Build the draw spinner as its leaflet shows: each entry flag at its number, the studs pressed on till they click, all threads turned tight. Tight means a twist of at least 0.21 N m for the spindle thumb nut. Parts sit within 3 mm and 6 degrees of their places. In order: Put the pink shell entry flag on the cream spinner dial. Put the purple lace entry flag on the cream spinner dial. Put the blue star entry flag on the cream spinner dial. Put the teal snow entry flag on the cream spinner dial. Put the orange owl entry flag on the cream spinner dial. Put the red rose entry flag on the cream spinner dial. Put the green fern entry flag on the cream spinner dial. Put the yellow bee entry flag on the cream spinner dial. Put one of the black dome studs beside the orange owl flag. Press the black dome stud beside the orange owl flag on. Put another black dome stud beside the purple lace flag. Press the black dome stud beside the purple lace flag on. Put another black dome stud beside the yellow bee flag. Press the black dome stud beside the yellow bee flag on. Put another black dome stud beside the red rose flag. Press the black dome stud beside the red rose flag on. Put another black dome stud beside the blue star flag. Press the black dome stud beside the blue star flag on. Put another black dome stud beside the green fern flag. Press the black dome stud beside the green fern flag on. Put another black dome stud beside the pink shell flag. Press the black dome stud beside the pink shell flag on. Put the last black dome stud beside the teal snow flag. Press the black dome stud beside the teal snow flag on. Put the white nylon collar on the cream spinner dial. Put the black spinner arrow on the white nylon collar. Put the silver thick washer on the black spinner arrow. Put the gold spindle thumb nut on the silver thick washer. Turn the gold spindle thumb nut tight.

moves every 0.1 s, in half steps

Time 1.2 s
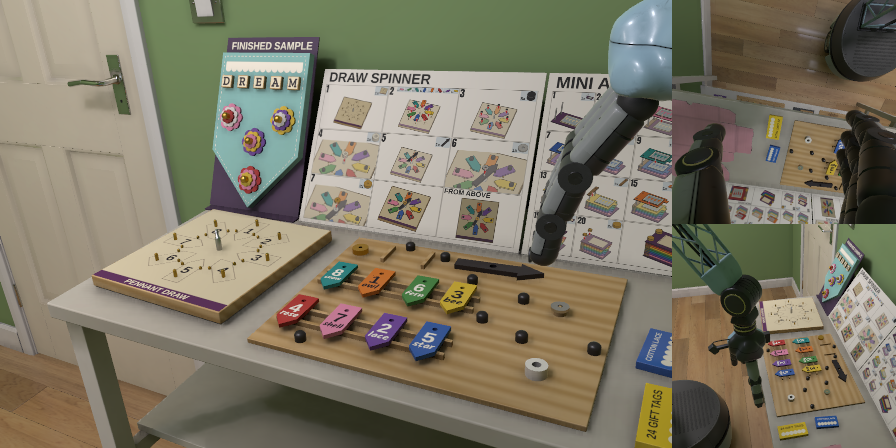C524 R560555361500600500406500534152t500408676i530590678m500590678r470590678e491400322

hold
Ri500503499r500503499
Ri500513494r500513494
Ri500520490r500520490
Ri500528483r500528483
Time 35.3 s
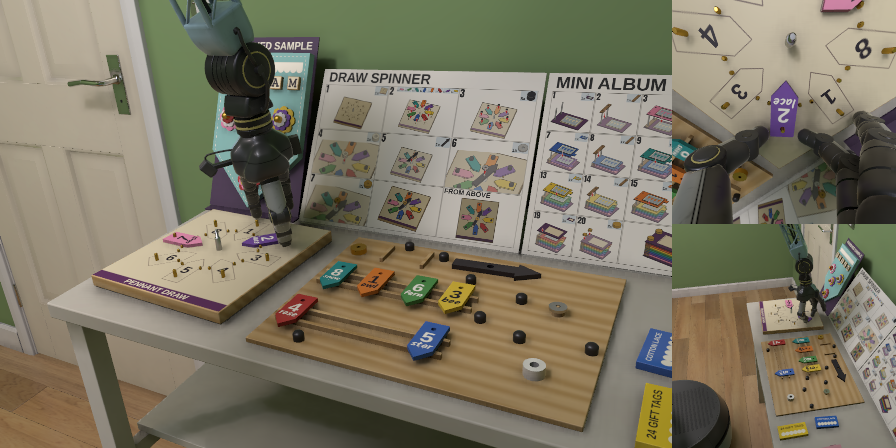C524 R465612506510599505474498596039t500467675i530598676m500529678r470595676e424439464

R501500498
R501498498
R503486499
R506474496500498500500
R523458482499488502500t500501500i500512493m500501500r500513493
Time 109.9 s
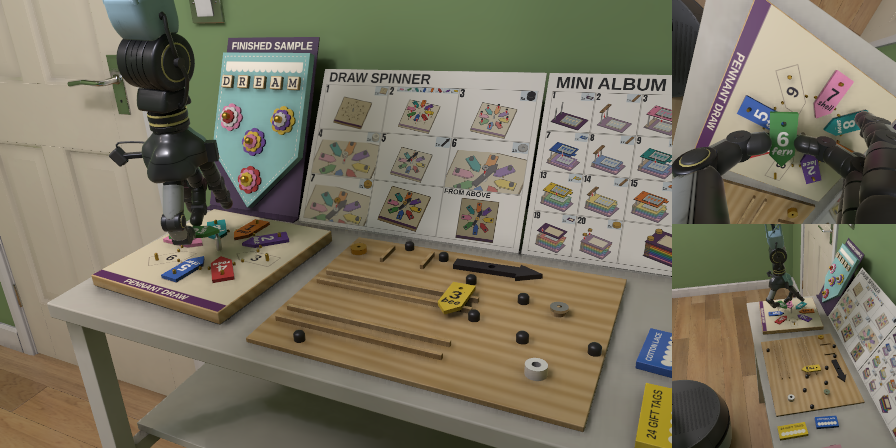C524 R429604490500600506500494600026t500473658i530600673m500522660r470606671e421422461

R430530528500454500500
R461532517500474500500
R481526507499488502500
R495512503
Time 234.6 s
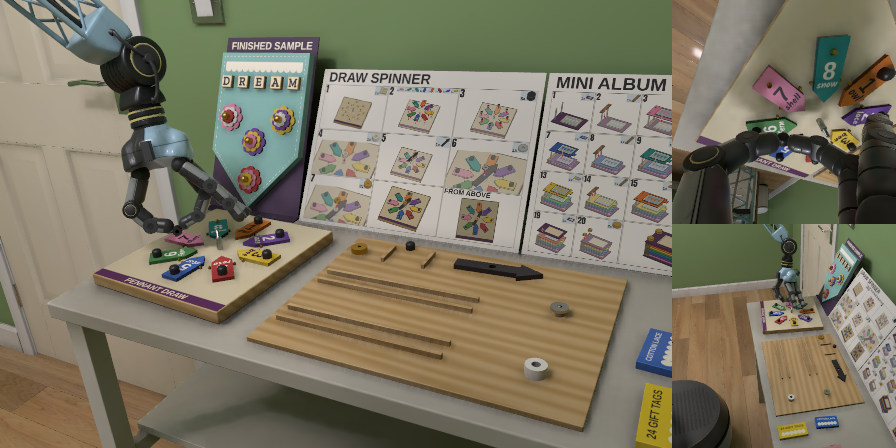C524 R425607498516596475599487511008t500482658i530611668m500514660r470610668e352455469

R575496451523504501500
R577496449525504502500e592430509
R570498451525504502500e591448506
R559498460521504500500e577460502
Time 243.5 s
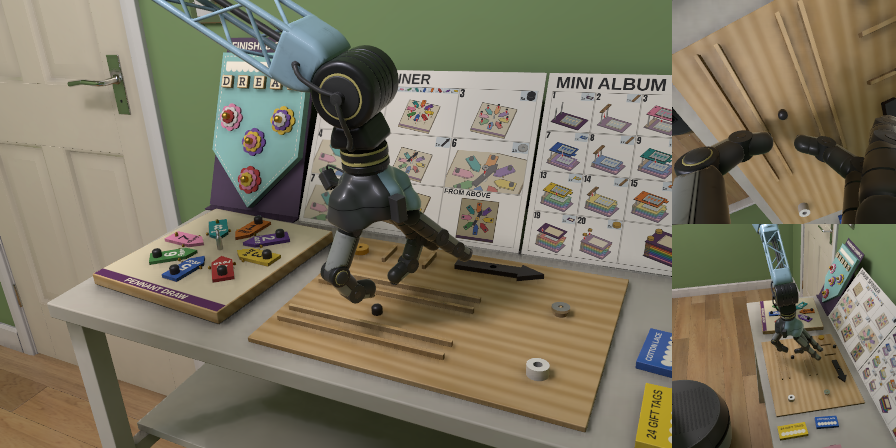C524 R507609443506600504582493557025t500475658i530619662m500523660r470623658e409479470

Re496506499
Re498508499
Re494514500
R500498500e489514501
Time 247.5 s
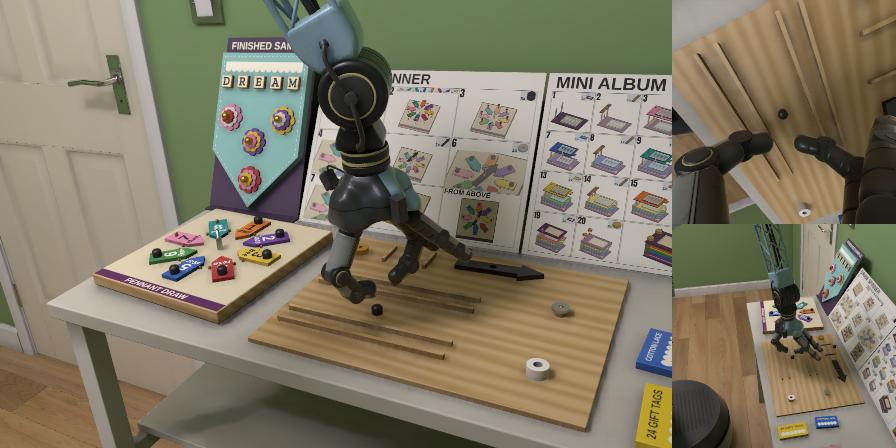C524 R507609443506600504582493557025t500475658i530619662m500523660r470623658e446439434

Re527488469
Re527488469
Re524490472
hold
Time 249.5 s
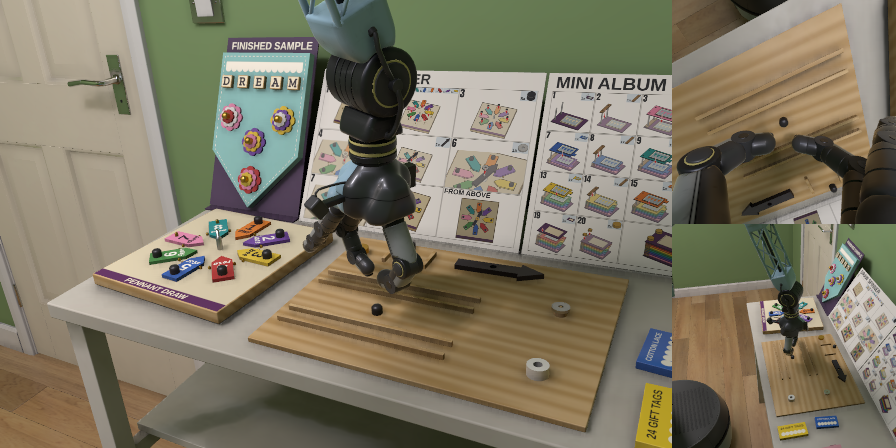C524 R505608447496600506439493579019t500478658i530622660m500520660r470625657e468435407

R499536502500466500500
R499530502500484500500
R497518501
hold
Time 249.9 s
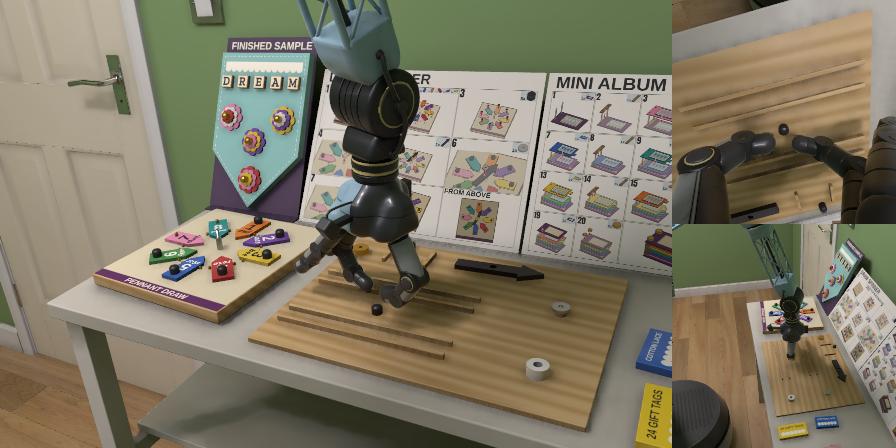C524 R504614447495600505430493571019t500478658i530622660m500520660r470625657e472440407

hold
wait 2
R499508502
R497518501
R497524501
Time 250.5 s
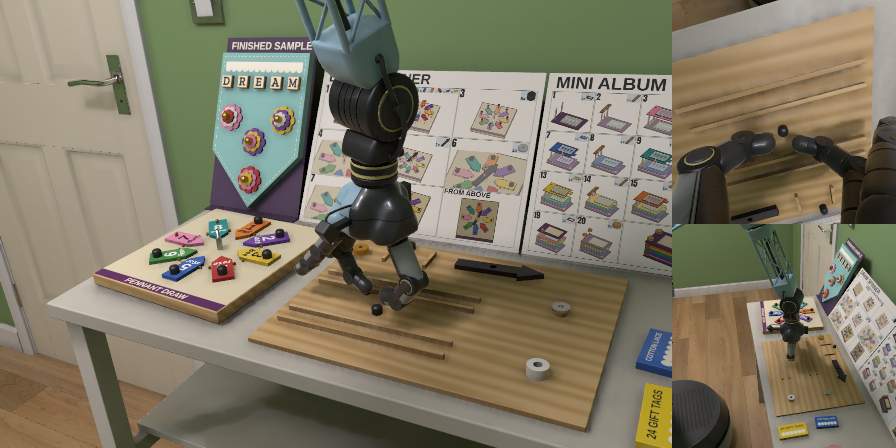C524 R504616447495600505430493571019t500478658i530622660m500520660r470625657e473441408

R499522502t500502500i500503497m500498500
R500514500t500501500m500498499r500499501
R500508500t500502500i500500499m500497499r500496503
R498504499t500499500i500504497m500500501r500499500
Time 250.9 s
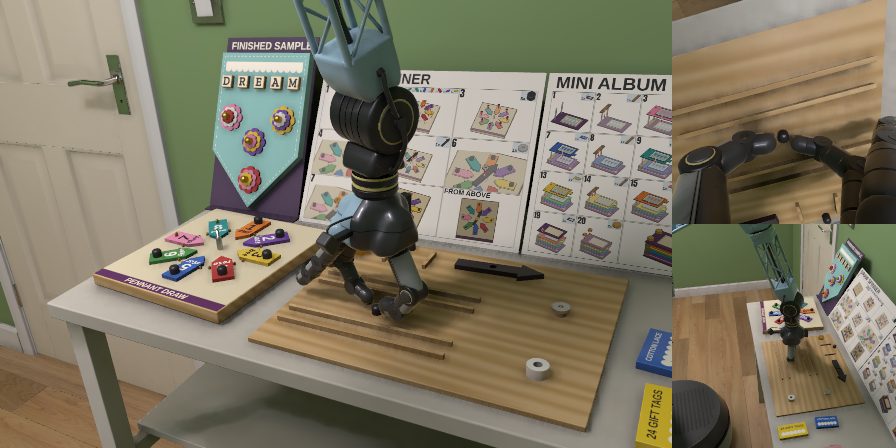C524 R504619447495600505430493571016t500479657i530620661m500518659r470624658e474444409

R498502499t500501500i500503497m500498500r500498501
Ri500506495m500499500r500503498
Rt500504500m500496500
R500502500t500505500m500495500
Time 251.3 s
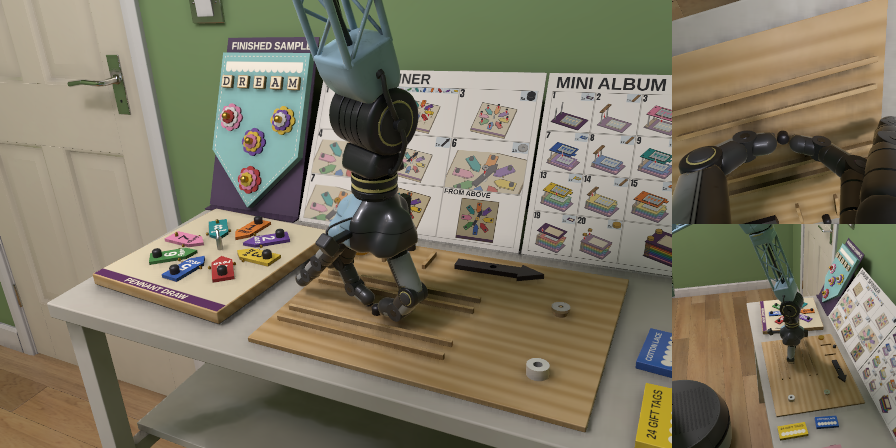C524 R504619447495600505430493571013t500480658i530622659m500516660r470625657e474444409

hold
Rt500504500m500495500
Rt500499500i500501499m500498499
Rt500500499i500498502m500497498r500497502
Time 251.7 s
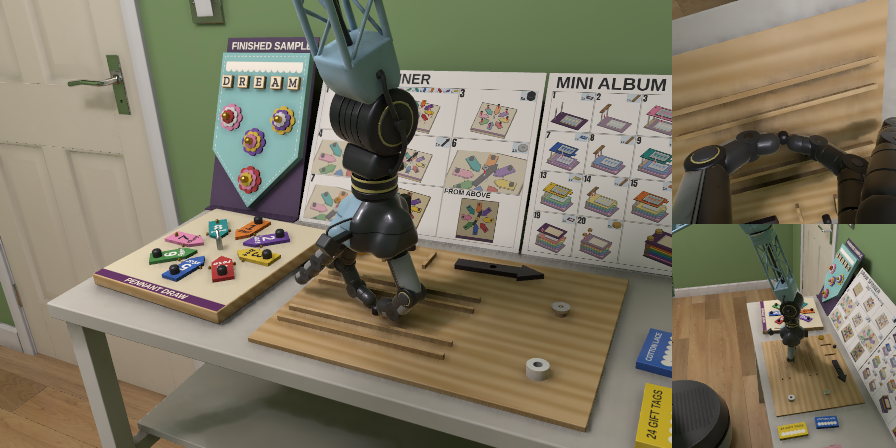C524 R504619447495600505430493571008t500483658i530624658m500514661r470624657e474444409

Ri500496504r500495504
Ri500495504r500495504
Rr500499501
Ri500496503r500501499
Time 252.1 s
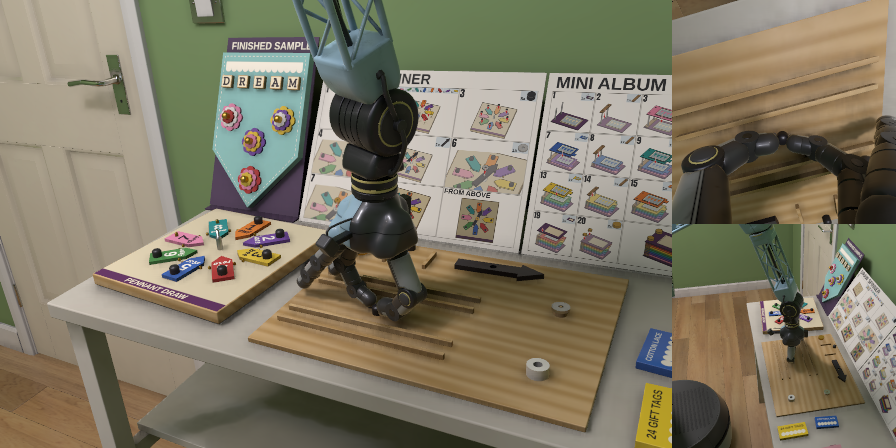C524 R504620447495600505430493571008t500482658i530618662m500513660r470615665e474445409

R500498500i500495503
R500486500e491488503
R495470503i500495503r500498501
R483450513r500496503
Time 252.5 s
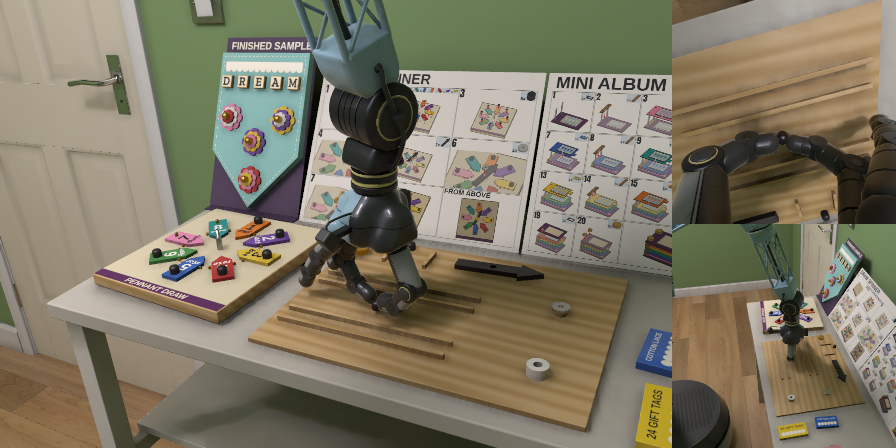C524 R504617447495600505430493571008t500482658i530613666m500513660r470616664e472442409

R467436525
R441440546i500499501r500496503
R418456564r500498501
R407476575
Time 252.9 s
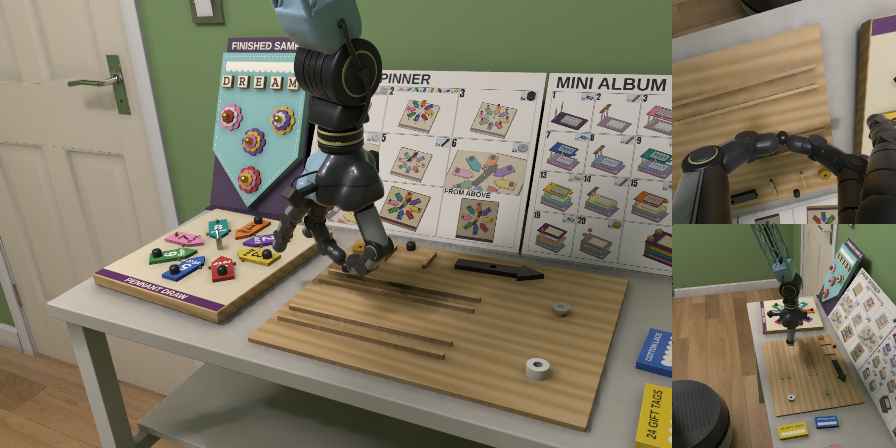C524 R492605456495600505430493571008t500482658i530611667m500513660r470611668e461432413

R402492578
R400500577
R400500577
R402500578e429500559
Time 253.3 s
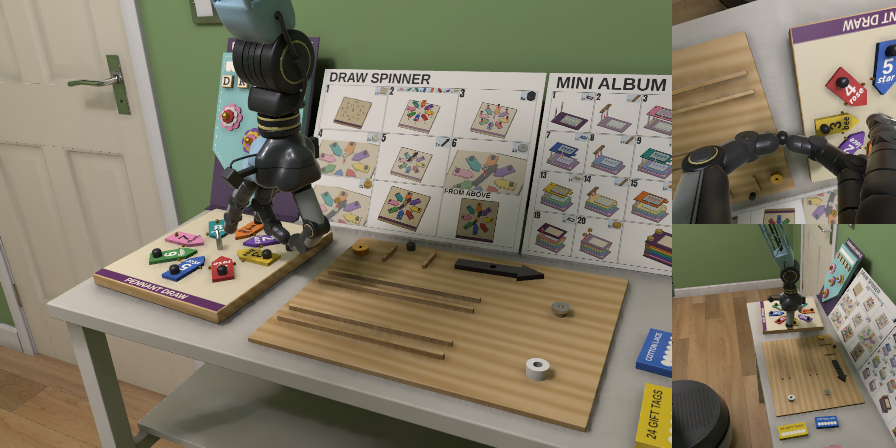C524 R470604473496600505430493571008t500482658i530611668m500513660r470611667e447430426

R402500578e427504556
R402500578e428506553
R402498578e428506548
R402498578e426508546
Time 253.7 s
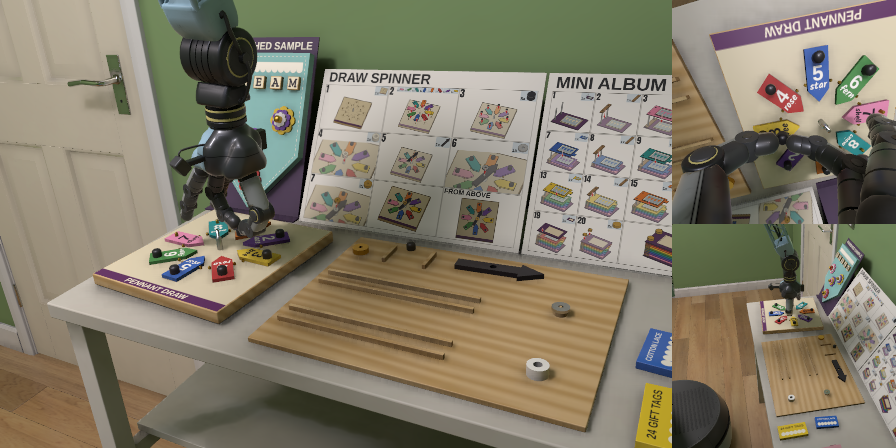C524 R449603489496600505430494571008t500482658i530611668m500513660r470611667e431431437

R400502575e427512544
R402504576e427516544
R405506574e428520542
R415514567e440526537
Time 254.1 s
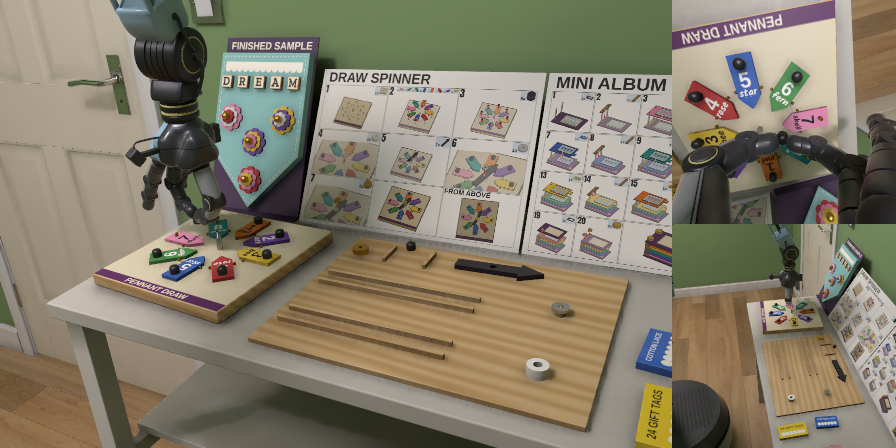C524 R428604506496600504430494571008t500482658i530611668m500513660r470611667e414434447

R431524551501500503500e454530533
R458528533e473528525
R481526515e493524517
R494516504e502512507
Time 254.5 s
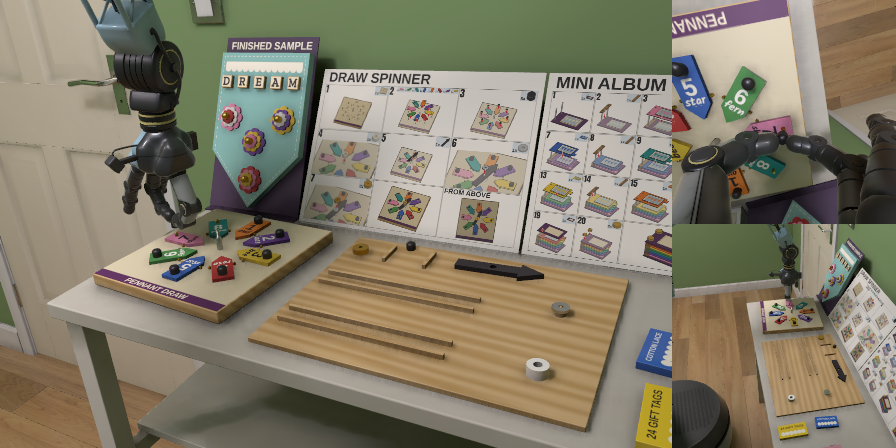C524 R417610513495600504430493571008t500482658i530611668m500513660r470611667e407441453

Re504504501
hold
hold
hold
hold
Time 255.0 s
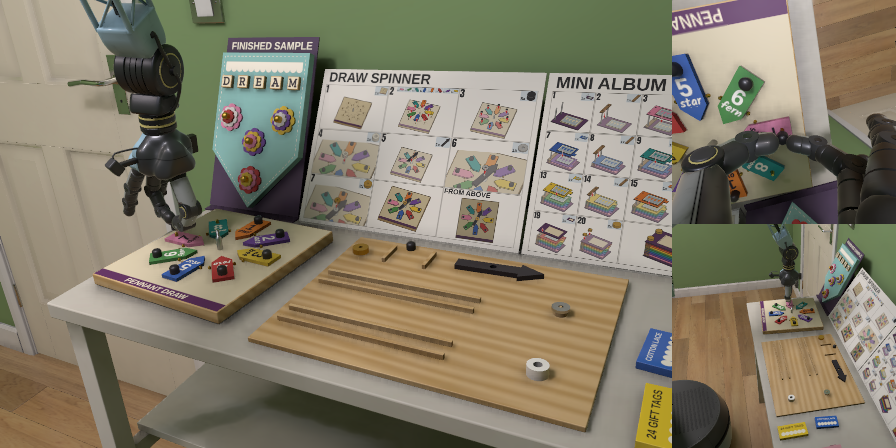C524 R417611513495600505430493571008t500482658i530611668m500513660r470611667e407441453

hold
R500502500
R500504500
R500506500
R500508500501498498500
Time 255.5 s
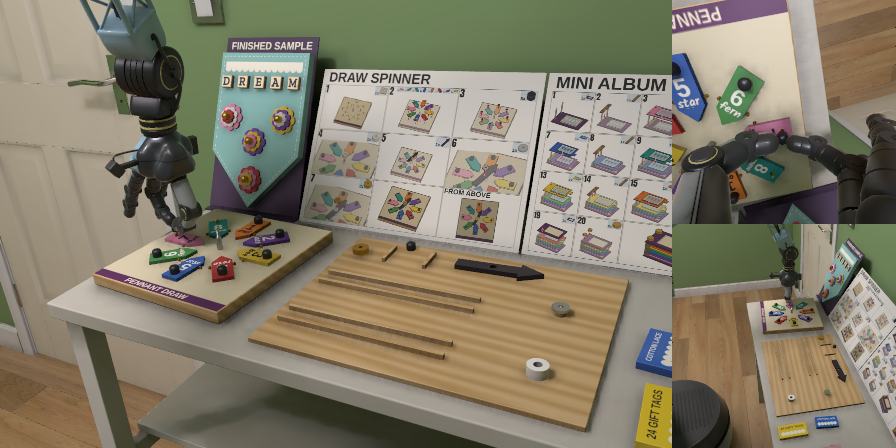C524 R417611513495600505430493571008t500482658i530611668m500513660r470611667e407442453

R500510500
R500510500500500500500
R502508501
hold
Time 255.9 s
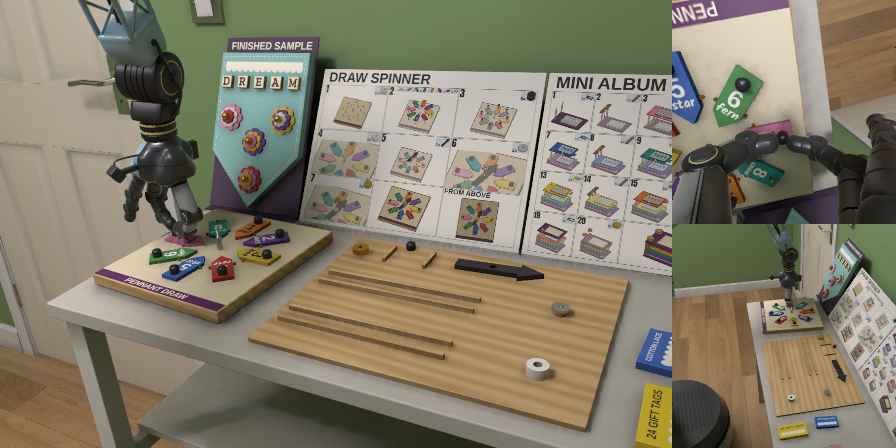C524 R417614513495600505430493571008t500482658i530611668m500513660r470611667e407443454

R500502500
hold
hold
Rm500499500r500499500
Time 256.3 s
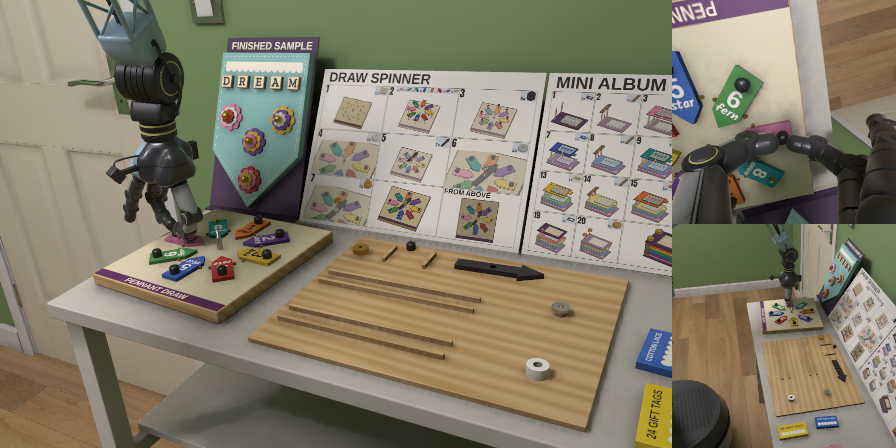C524 R417614514495600505430493571008t500482658i530611668m500513660r470611667e407444454

R500496500
R503488499t500499500m500501500r500501500
R499480502r500501500
R484484516t500498500m500501500
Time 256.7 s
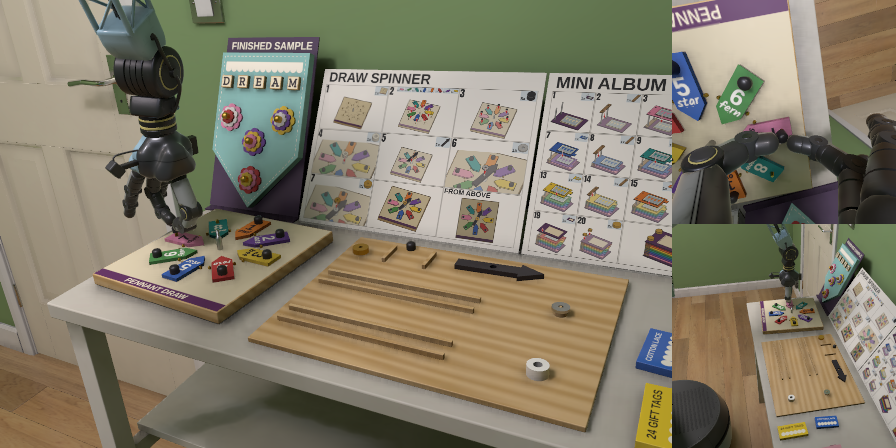C524 R417611514495600505430493571009t500481658i530611668m500514660r470612667e407442453

R469492530t500497500i500504497m500504500r500503498
R466502535t500496500i500509494m500506500r500508494
R471506531t500498500i500510492r500510492
R482512517i500508493r500509493
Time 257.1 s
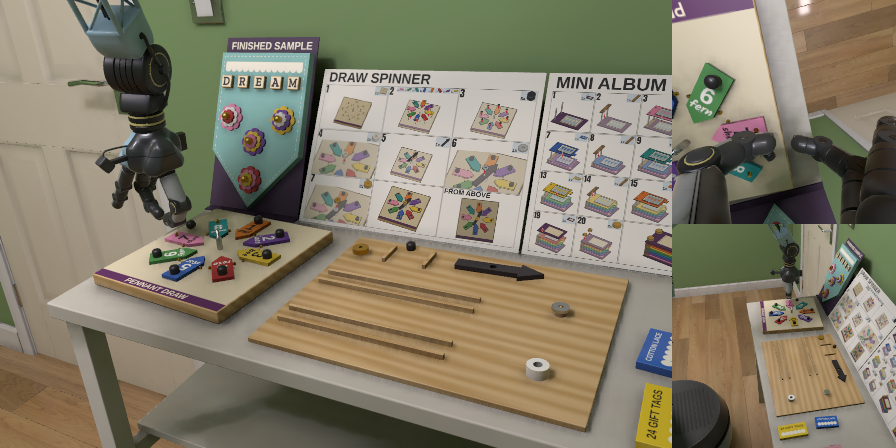C524 R410611521495600505430493571018t500478658i530620661m500519660r470620661e402444456

R494518506i500504496r500506495
R500524500i500503497
R501526498i500506494
R500524500r500502498
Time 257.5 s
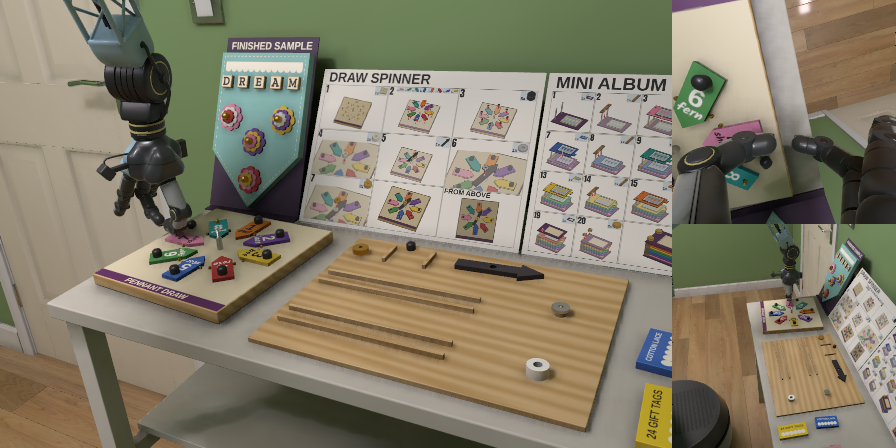C524 R410615521495600505430493571018t500479656i530618663m500520660r470622659e401447457

R498530499
R497534501t500498502
R496536499t500498504
hold
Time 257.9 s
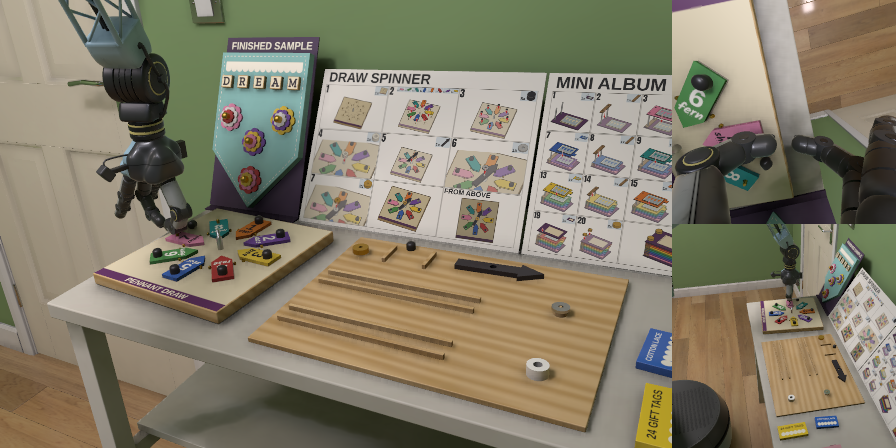C524 R410615521498600503430496571017t500479654i530619662m500520660r470622659e399448458

R496534499t500497506
hold
Rt500497507
Rt500497507
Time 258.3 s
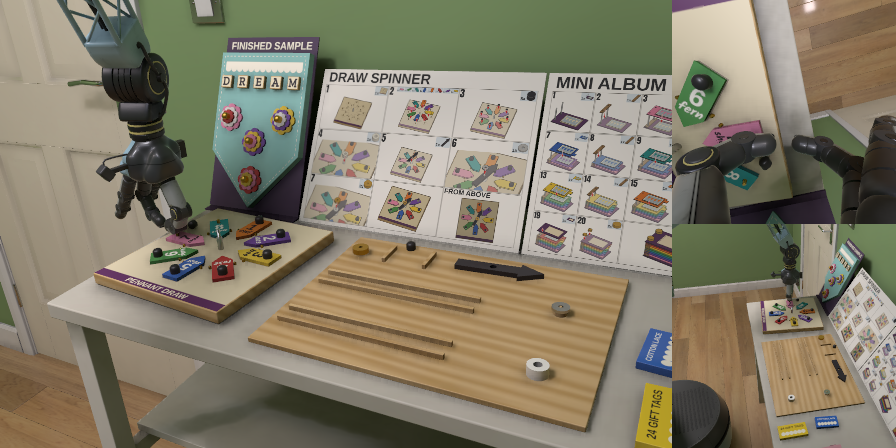C524 R410615521499600503430497571018t500479656i530619662m500520660r470622659e398449459

R497526497t500496507
R495512496t500496507
R497498497
R497484495t500498504
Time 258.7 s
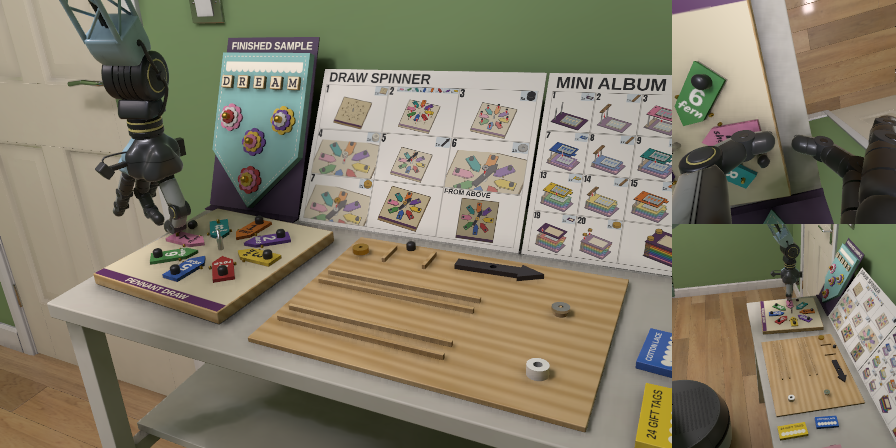C524 R410614521497600503429496571020t500476661i530619662m500520660r470622659e399447458

R499474496t500495502m500503500
R502470501t500497498r500504497
R509470499t500499496
R521464494t500501496r500502498
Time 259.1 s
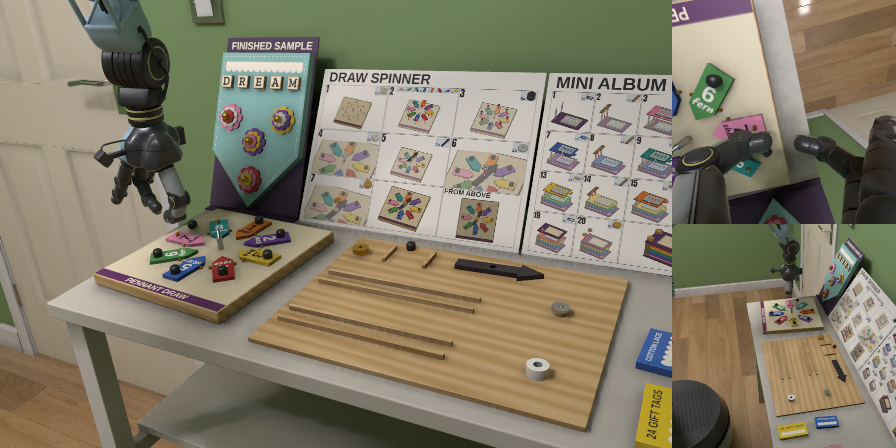C524 R411608521495600505430493571025t500474660i530619662m500522660r470624657e401442455

R537466489m500501500
R551482485
R549496486
R535500490
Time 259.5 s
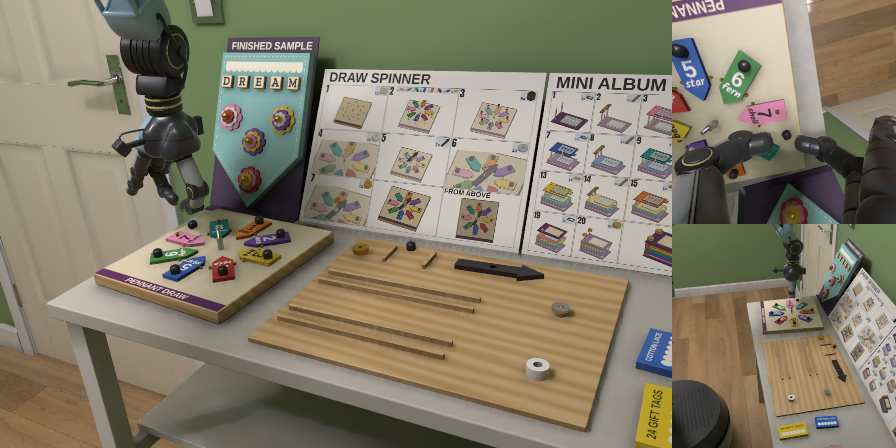C524 R420604518495600505430493571025t500474658i530619662m500523660r470625657e408439451

R516500495
R507500498
hold
hold
hold
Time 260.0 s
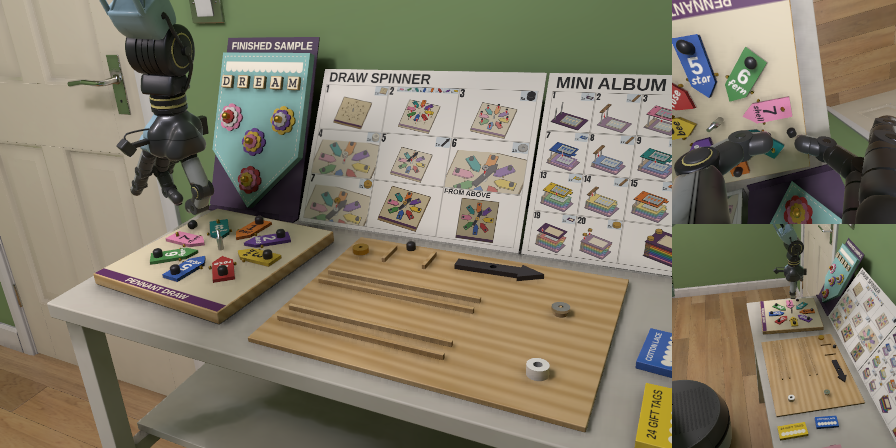C524 R422604518495600505430493571025t500474658i530619662m500523660r470625657e410439451

hold
hold
R501500504500496500500
R504500514500490500500
R507500525500482500500
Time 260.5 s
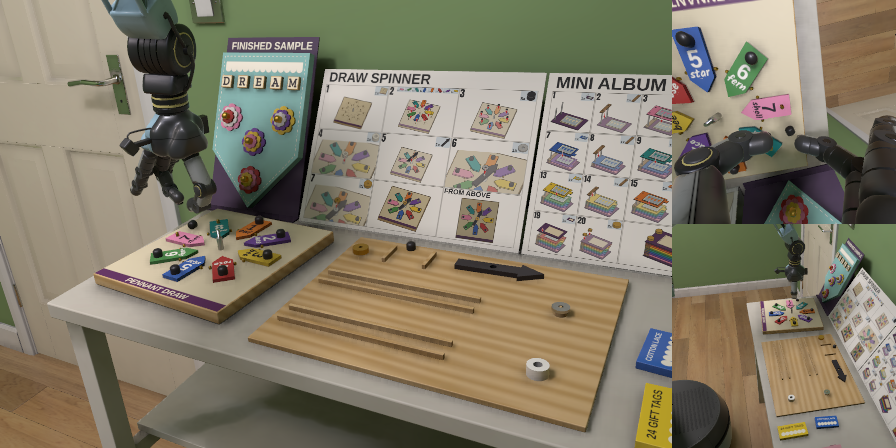C524 R422604520495600505426493567025t500474658i530619662m500523660r470625657e410439451

R510500535500476500500
R511500537500472500500
R511502537500474500500
R508500528500480500500e505518510
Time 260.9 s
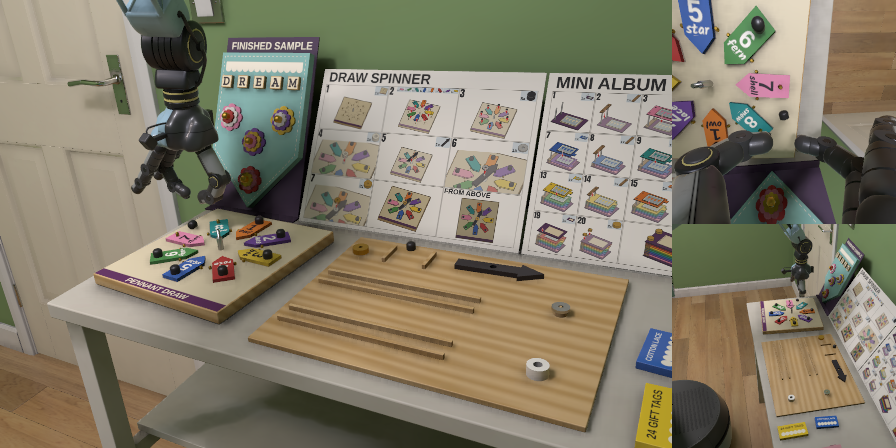C524 R424604527494600503415493551025t500474658i530619662m500523660r470625657e414444453

R505500518500486500500
hold
hold
hold
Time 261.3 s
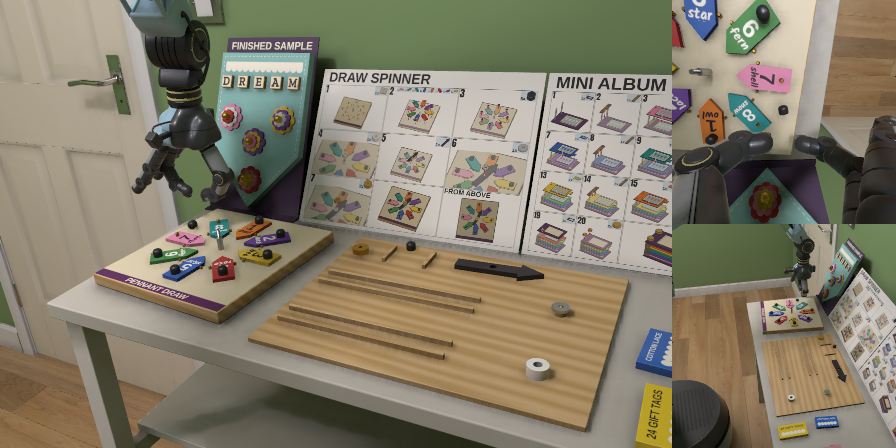C524 R425604529494600503412493548025t500474658i530619662m500523660r470625657e414446454

hold
hold
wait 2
R500500500500506500500
R500500500499512502500
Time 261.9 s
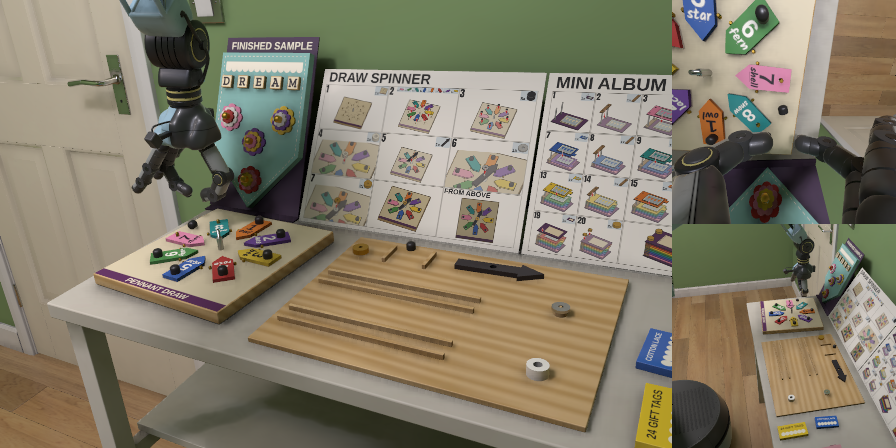C524 R425604529494600503413493549025t500474658i530619662m500523660r470625657e414446454

R499500497497522503500
R499500496496532505500
R497502497496538505500
R499502496496544507500
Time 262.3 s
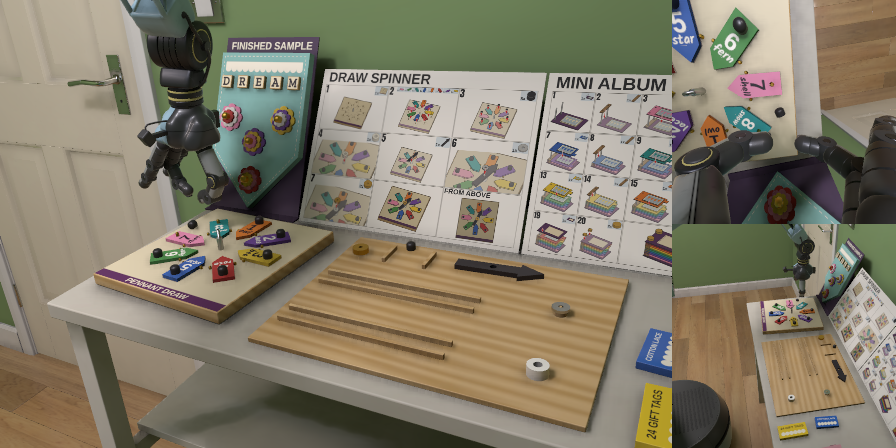C524 R424604528491600502426492567025t500474658i530619662m500523660r470625657e413446454

R499502496496546507500
R499500496498546508500
R497500495498544508500
R499500496497544510500
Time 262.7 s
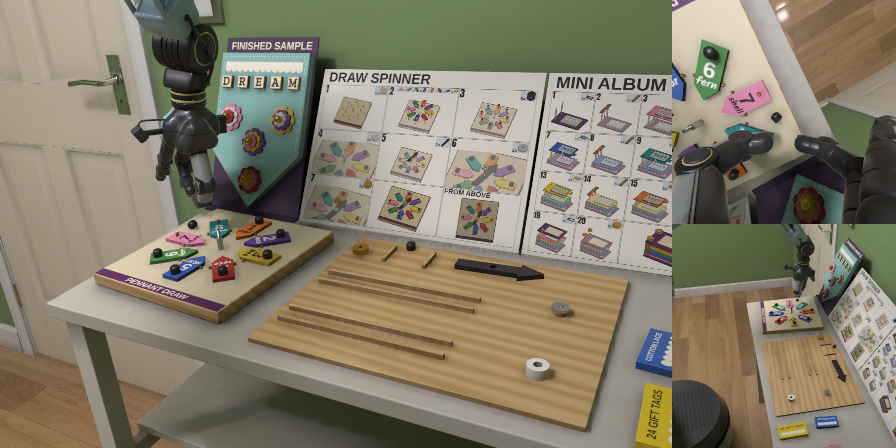C524 R424605527487599503454491588025t500474658i530619662m500523660r470625657e412446454

R499502496499544510500
R498502493501546509500
R498500493501546509500
R497500495501544509500
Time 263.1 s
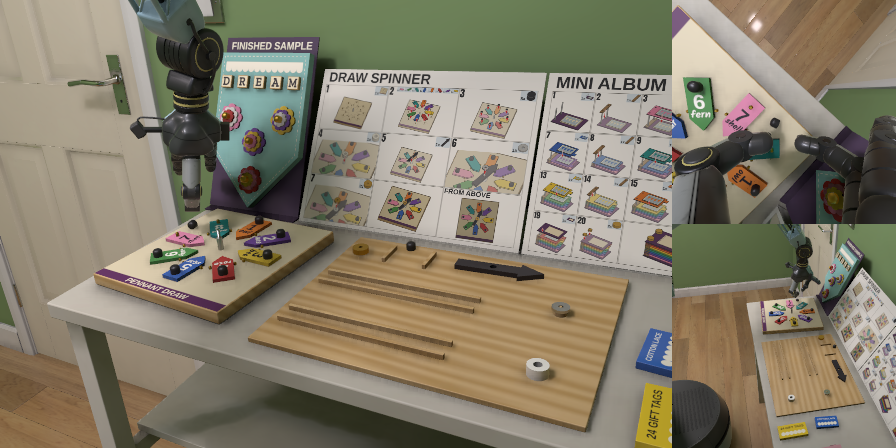C524 R424605527483598508483489598025t500474658i530619662m500523660r470625657e414445453

R497502495501544509500e500492494
R497502495501546509500
R496502492504546508500
R500500494504544508500
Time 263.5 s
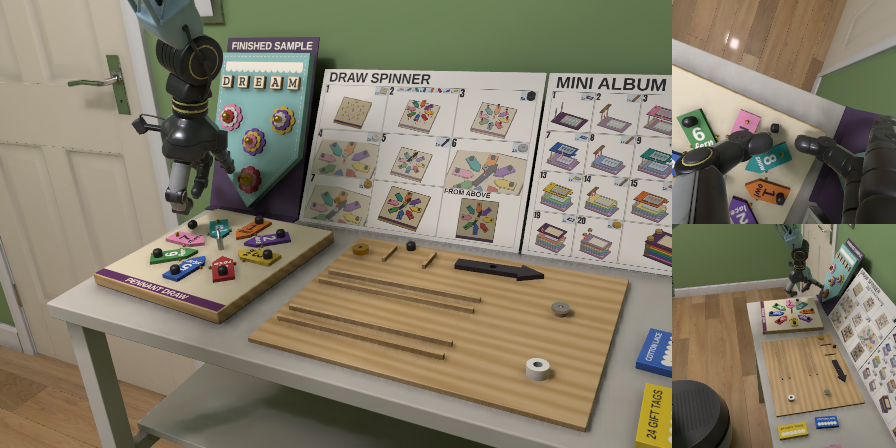C524 R423605526481597515518488598025t500474658i530619662m500523660r470625657e415443452

R498500493504544508500
R497502495504546506500
R498502493506546506500
R498502493506544506500
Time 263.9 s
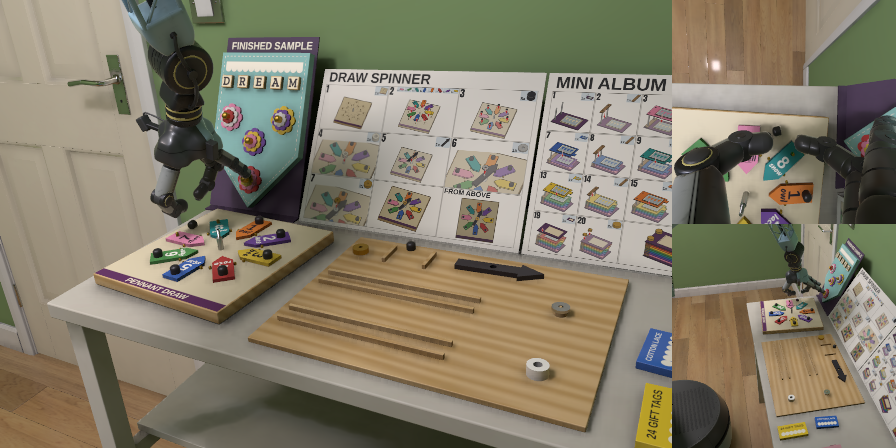C524 R423605525483595525551487585025t500474658i530619662m500523660r470625656e418440449

R498500493506544506500
R496502494507546504500
R496502494509546505500
R496504494509546505500
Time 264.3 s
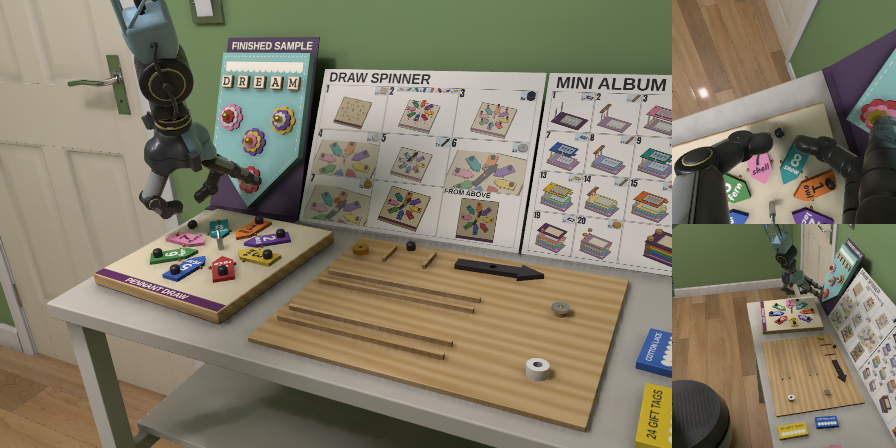C524 R422606524491593536580486559025t500474658i530619662m500523660r470625656e425438445

R498504493508544502500
R496504494508544502500
R496502494508546502500e591536471
R496502494510546501500
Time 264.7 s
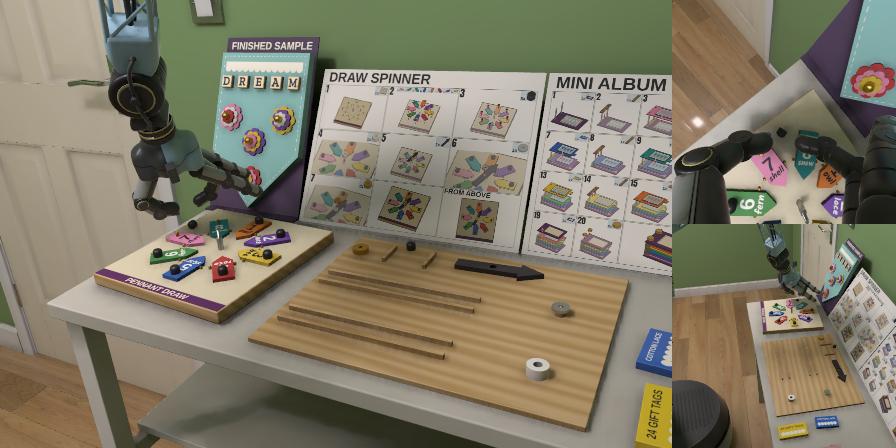C524 R421607522503591542595485527025t500474658i530619662m500523660r470625656e442443439

R495502496510546501500
R492506498510544501500
R495508496509544499500
R496508494508546496500
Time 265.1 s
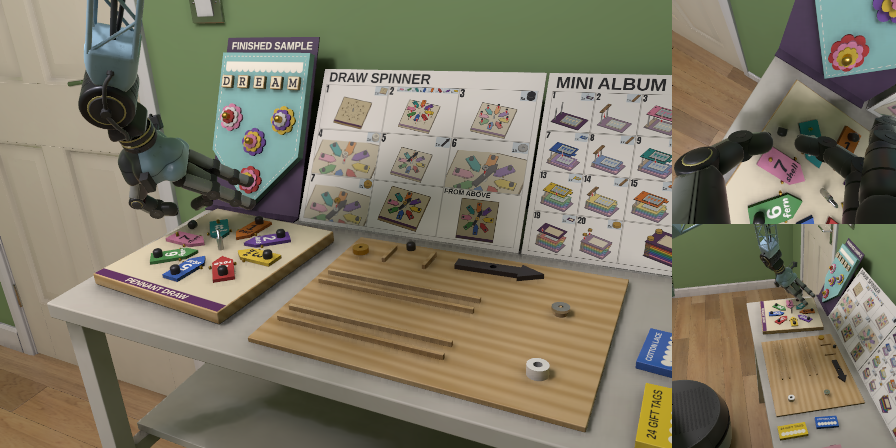C524 R421607522517588545598484492025t500474658i530619662m500523660r470625656e450451439

R495508496508542496500
R494510498507536498500
R496512499505526497500
R498510499503516497500
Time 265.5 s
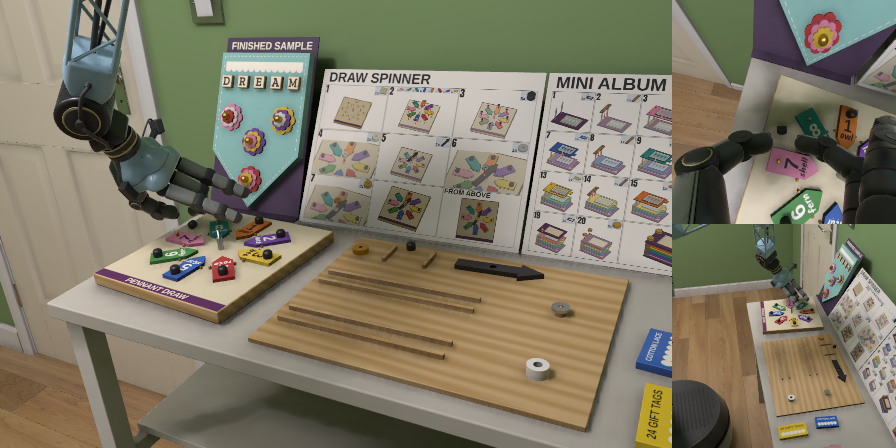C524 R420609521530586542593484467025t500474658i530619662m500523660r470625656e447456443

R498508499501508498500
hold
hold
hold
hold
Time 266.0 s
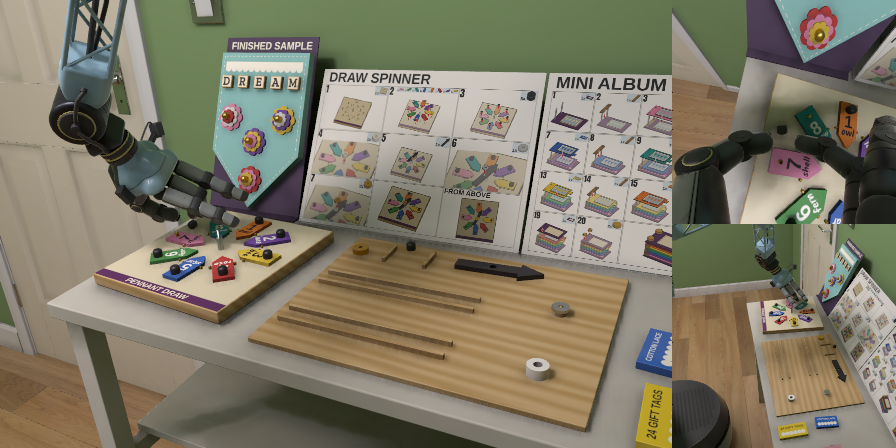C524 R420610521533585541591483462025t500474658i530619662m500523660r470625656e446457445

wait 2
R501508503
R504516508
R505520510
R508518509t500502500m500498500
